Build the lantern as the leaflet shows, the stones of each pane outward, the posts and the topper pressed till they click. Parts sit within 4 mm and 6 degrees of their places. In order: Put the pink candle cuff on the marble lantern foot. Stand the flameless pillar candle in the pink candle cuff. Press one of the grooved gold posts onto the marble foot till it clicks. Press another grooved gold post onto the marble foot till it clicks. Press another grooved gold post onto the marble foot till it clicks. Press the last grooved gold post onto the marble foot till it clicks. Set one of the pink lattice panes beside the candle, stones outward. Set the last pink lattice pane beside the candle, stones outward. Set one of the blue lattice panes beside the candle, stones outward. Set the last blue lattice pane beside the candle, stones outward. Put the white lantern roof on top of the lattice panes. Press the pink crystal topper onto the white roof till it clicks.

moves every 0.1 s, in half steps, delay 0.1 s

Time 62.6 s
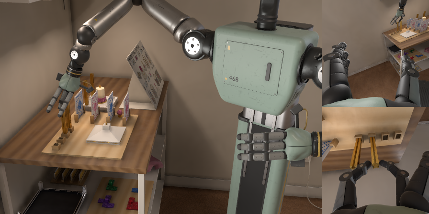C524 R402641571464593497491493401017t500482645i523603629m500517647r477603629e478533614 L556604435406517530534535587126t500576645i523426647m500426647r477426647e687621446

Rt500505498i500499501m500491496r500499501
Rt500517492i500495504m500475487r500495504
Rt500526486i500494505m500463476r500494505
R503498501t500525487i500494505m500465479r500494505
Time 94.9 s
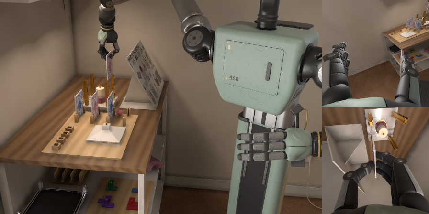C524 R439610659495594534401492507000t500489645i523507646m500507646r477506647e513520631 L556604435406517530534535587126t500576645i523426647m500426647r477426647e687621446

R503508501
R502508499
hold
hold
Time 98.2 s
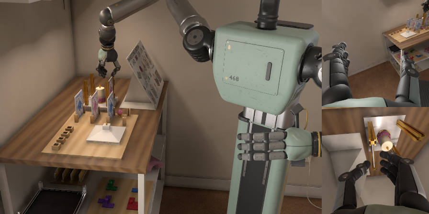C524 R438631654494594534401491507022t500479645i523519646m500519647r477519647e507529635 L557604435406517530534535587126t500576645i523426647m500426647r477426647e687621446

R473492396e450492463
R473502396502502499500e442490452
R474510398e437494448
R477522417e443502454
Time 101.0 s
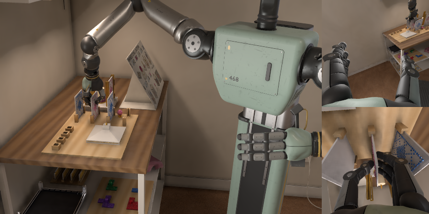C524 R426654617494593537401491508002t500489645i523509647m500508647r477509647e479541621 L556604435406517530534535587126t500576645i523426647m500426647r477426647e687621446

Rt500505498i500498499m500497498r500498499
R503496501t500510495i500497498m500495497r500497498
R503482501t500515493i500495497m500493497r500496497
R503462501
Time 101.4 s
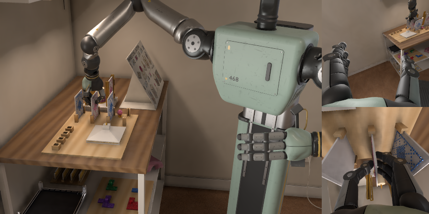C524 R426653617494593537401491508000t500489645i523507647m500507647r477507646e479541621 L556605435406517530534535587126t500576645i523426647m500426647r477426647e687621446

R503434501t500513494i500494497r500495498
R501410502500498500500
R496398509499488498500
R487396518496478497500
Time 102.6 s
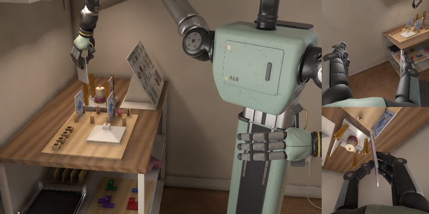C524 R410613635474595519426493433000t500490645i523507646m500507647r477508646e500521624 L556604435406517530534535587126t500576645i523426647m500426647r477426647e687621446

R484482538500436500500e512496505
R492484534500436500500i500495498r500493497e508496502
R499490530501434502500
R506494528501436502500
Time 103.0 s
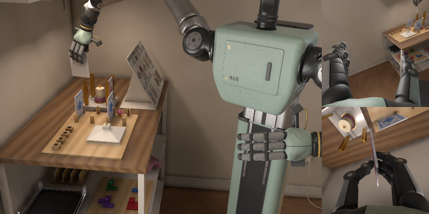C524 R406610642468595504467493406000t500490645i523507646m500507647r477508646e503520625 L556605435406517530534535587126t500576645i523426647m500426647r477426647e687621446

R512494525500436500500
R515496524500436500500
R515498524500436500500
R513498525500436500500
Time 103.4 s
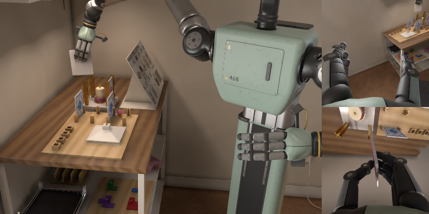C524 R408609647469595491509493401000t500490645i523507646m500507647r477507646e503521627 L556604435406517530534535587126t500576645i523426647m500426647r477426647e687621446

R512498525500436500500
R510498526501436502500
R508498527501436502500
R508498527500436500500
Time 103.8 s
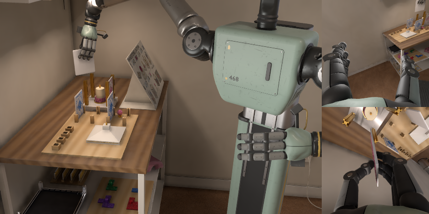C524 R410609653478595477560494420000t500490645i523507646m500507647r477507646e498524626 L556604435406517530534535587126t500576645i523426647m500426647r477426647e687621446

R506498528499436498500
R504498528497436499500
R504498528496438500500
R506498527496440500500
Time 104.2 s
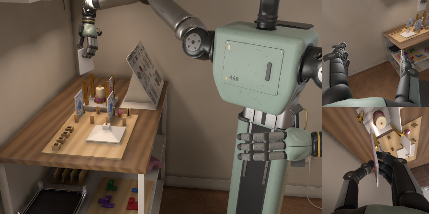C524 R411609658493595468590493458000t500490645i523507646m500507647r477507646e488534626 L556604435406517530534535587126t500576645i523426647m500426647r477426647e687621446

R505504522495452503500
R504510516495466503500
R503520510496480502500
R502526504498490501500
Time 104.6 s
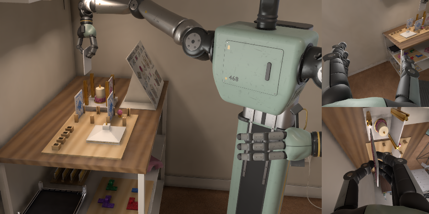C524 R412611663503593464599493489000t500490645i523507646m500507647r477507646e481549627 L556604435406517530534535587126t500576645i523426647m500426647r477426647e687621446

R502518499500496500500
hold
R504496500
hold
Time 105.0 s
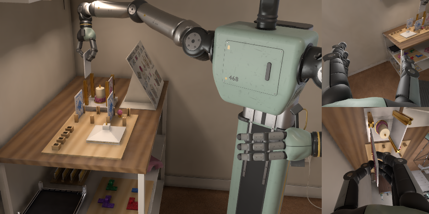C524 R412615663504593464599492492000t500490645i523507646m500507647r477507646e480553627 L556604435406517530534535587126t500576645i523426647m500426647r477426647e687621446

hold
hold
R503498501
hold
hold
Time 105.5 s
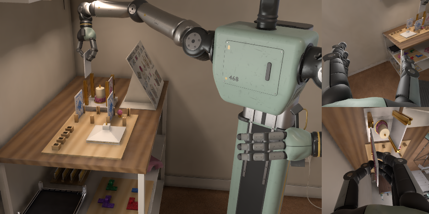C524 R412615663504593464599493492000t500490645i523507646m500507647r477507646e480553627 L556604435406517530534535587126t500576645i523426647m500426647r477426647e687621446

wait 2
R504500500499500498500
R504502498500500496500
R502504499
R502504499
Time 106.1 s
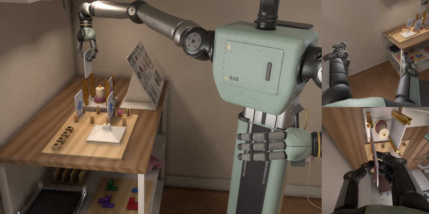C524 R412615663506593464599491492000t500490645i523507646m500507647r477507646e479555627 L556604435406517530534535587126t500576645i523426647m500426647r477426647e687621446

R504504500
R504506500
R504506500
R503508501
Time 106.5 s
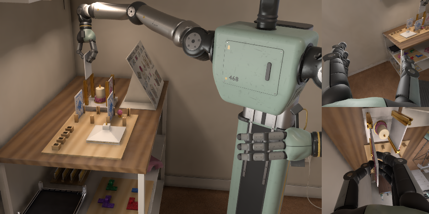C524 R412617663506593464599490492000t500490645i523507646m500507647r477507646e479556627 L556604435406517530534535587126t500576645i523426647m500426647r477426647e687621446

R503504501
hold
hold
hold
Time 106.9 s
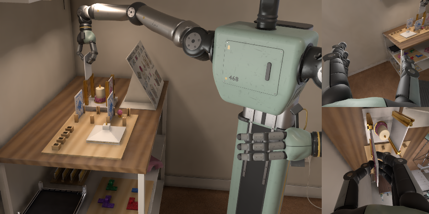C524 R412619663506593464599490492000t500490645i523507646m500507647r477507646e478556627 L556604435406517530534535587126t500576645i523426647m500426647r477426647e687621446

hold
R502514499
R502532499
R504552498
R504566500
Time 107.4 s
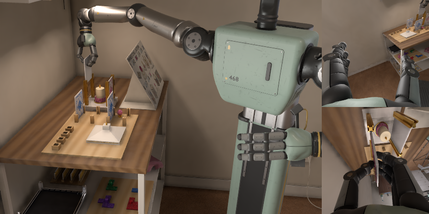C524 R412624662506593464599490492000t500490645i523507646m500507647r477507646e478557627 L556604435406517530534535587126t500576645i523426647m500426647r477426647e687621446

R503574501
R503574501
R503570501
R503560501
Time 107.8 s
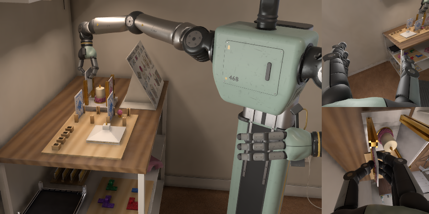C524 R412640663506593464599490492000t500490645i523507646m500507647r477507646e477566628 L556604435406517530534535587126t500576645i523426647m500426647r477426647e687621446

R502544499
R502528499t500509496i500495498m500495498r500495498
R502512499t500503499i500498500m500498500r500498500
R502502499t500499500i500501500m500501500r500501500
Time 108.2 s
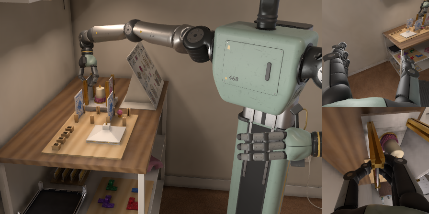C524 R412650663506593464599490492000t500490645i523507646m500507647r477507646e475574626 L556604435406517530534535587126t500576645i523426647m500426647r477426647e687621446

hold
Rt500499500i500501500
Ri500501500m500501500r500501500
Rt500497500i500503500m500503500r500503500
Rt500493500i500507500m500508500r500507500
Rt500491500i500509500m500510500r500509500
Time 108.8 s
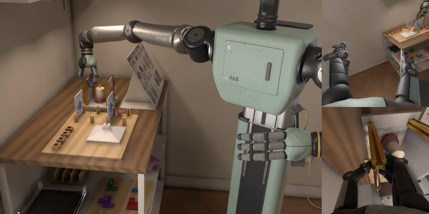C524 R412650663506593464599490492005t500487645i523510647m500509647r477510646e475575626 L556604435406517530534535587126t500576645i523426647m500426647r477426647e687621446

Rt500494500
Ri500505500
R504496500r500502500
R505484502
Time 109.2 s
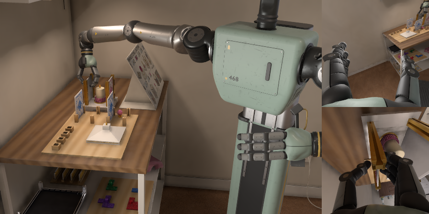C524 R412650663506593464599490492021t500480645i523518647m500519647r477518646e475575626 L556604435406517530534535587126t500576645i523426647m500426647r477426647e687621446

R505468502500502500500
R505444502
R504426498
R504422486
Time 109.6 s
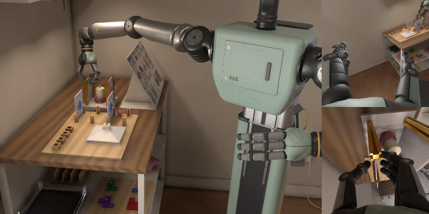C524 R412643663506593464599490491022t500480645i523519647m500519647r477519646e476569627 L556604435406517530534535587126t500576645i523426647m500426647r477426647e687621446

R504430470
R501444444
R501462419
R497480403499500503500
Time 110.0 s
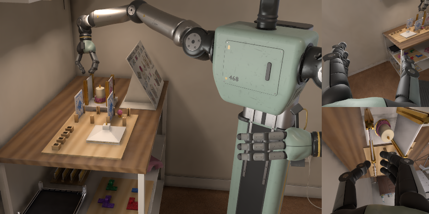C524 R412629656506593465599490491022t500480645i523519647m500519647r477519646e479551626 L556604435406517530534535587126t500576645i523426647m500426647r477426647e687621446

R492494399
R489508401498502501500
R488518404498502501500
R494530419
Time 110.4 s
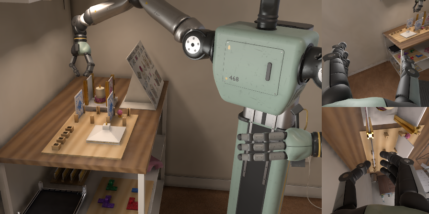C524 R409627634505593465599491491022t500480645i523519647m500519647r477519646e480536619 L557605435406517530534535587126t500576645i523426647m500426647r477426647e687621446

R499538441499500503500
R501538465
R502530487
R502518499
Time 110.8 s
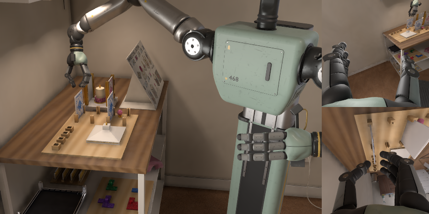C524 R407635620504593465599492491022t500480645i523519647m500519647r477519646e478535616 L556605435406517530534535587126t500576645i523426647m500426647r477426647e687621446

R503506501
R503500501
hold
hold
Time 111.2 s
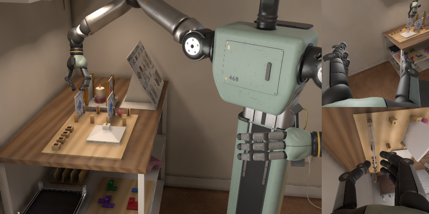C524 R407638620504593464599492491022t500480645i523519647m500519647r477519646e478536616 L556604435406517530534535587126t500576645i523426647m500426647r477426647e687621446

hold
R503512501499500503500
R504528498500500504500
R504538498
R502540499t500502500i500498500m500497500r500499500
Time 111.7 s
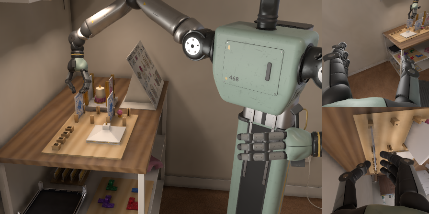C524 R407643620502593464599494491022t500480645i523519647m500519647r477519646e477538617 L556604435406517530534535587126t500576645i523426647m500426647r477426647e687621446

R503538501t500506500i500495500m500494500r500495500
R501530502i500495500
R503518501t500506500i500495500m500494500r500495500
Rt500506500i500495500m500494500r500495500
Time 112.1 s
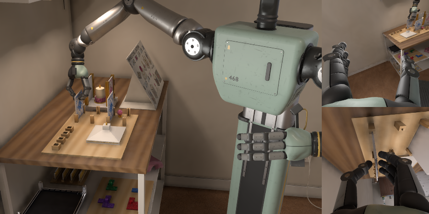C524 R407650620502593464599494491014t500483645i523516647m500515647r477515647e475543617 L556604435406517530534535587126t500576645i523426647m500426647r477426647e687621446

Rt500506500i500495500m500494500r500495500
Rt500506500i500494500m500494500r500495500
Rt500506500i500494500m500494500r500495500
Rt500501500i500494500m500498499r500495500
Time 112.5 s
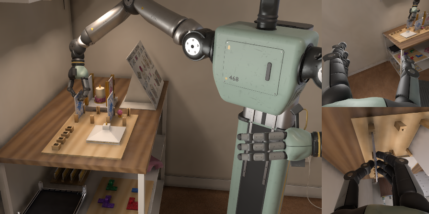C524 R407651620502593464599494491002t500490646i523509647m500509648r477510647e475543618 L556604435406517530534535587126t500576645i523426647m500426647r477426647e687621446

Rt500504498i500498499m500496498r500499499
Rt500509495i500497497m500494497r500497498
R503496501t500514493i500495497m500492497r500495497
R503482501t500515493i500493497r500494497
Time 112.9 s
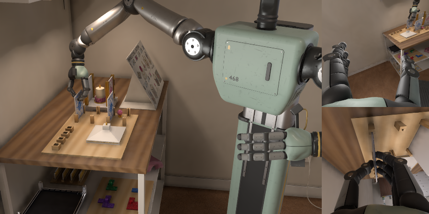C524 R407651620502593464599494491000t500490645i523508647m500508647r477508646e475543618 L556604435406517530534535587126t500576645i523426647m500426647r477426647e687621446

R503462501m500491496
R504436500
R505418502500504500500t500513494
R502416508498518501500
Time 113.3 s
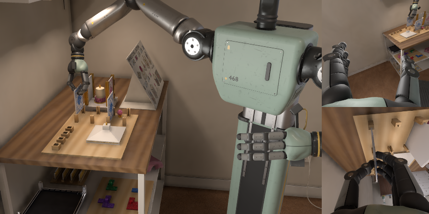C524 R407641620502593465599494490000t500491645i523508647m500508647r477508646e477538617 L556604435406517530534535587126t500576645i523426647m500426647r477426647e687621446

R501422518496532500500
R498428529493544499500
R497430536493554499500
R501434543492558498500
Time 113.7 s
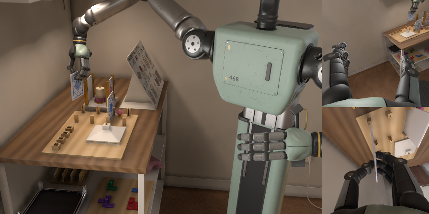C524 R407625624492592462593494464000t500491645i523508647m500508647r477508646e486530620 L556604435406517530534535587126t500576645i523426647m500426647r477426647e687621446

R508436548492560498500
R517444557495560496500
R524452560497560495500e556484526
R530458559499560494500
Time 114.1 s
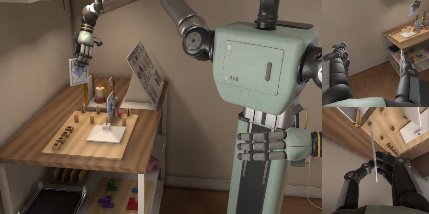C524 R408612636476591465567489427000t500491645i523508647m500508647r477508646e498525627 L556604435406517530534535587126t500576645i523426647m500426647r477426647e687621446

R536462549502558495500
R543462536504560495500
R546466521504560495500
R546476509505556497500e562482509
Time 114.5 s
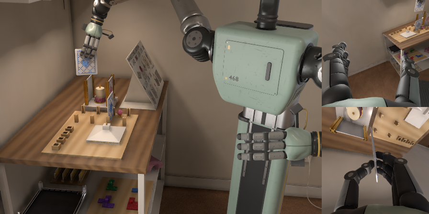C524 R416604646466592479527488405000t500491645i523508647m500508647r477508646e512520630 L556604435406517530534535587126t500576645i523426647m500426647r477426647e687621446

R540492503505546497500e558522539
R531518503505534497500e542546548
R522540502504522498500e521540534
R510544501502512499500e506524519
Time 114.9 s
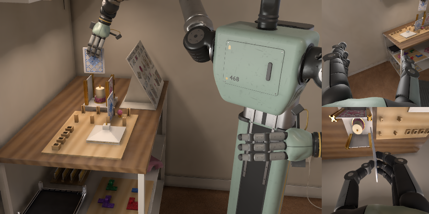C524 R424605647463593493496491401000t500491645i523508647m500508647r477508646e524523636 L557605435406517530534535587126t500576645i523426647m500426647r477426647e687621446

R504536500e499514510
R502520499
hold
hold
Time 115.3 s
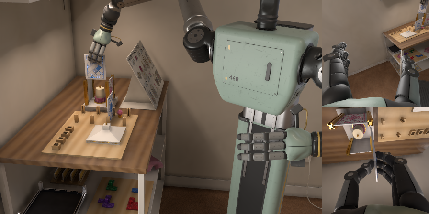C524 R425612647463593495492491401000t500491645i523508647m500508647r477508646e525526639 L556604435406517530534535587126t500576645i523426647m500426647r477426647e687621446

hold
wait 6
R504502500501502502500
R504506500503504501500
R503506501
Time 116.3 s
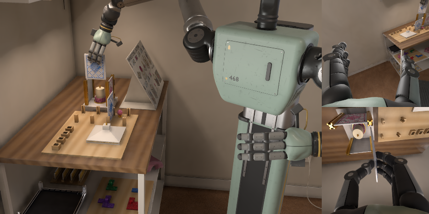C524 R425612647463593495492492401000t500491645i523508647m500508647r477508646e525527639 L557604435406517530534535587126t500576645i523426647m500426647r477426647e687621446

R502506499
R502506499
R503506501
R503508501
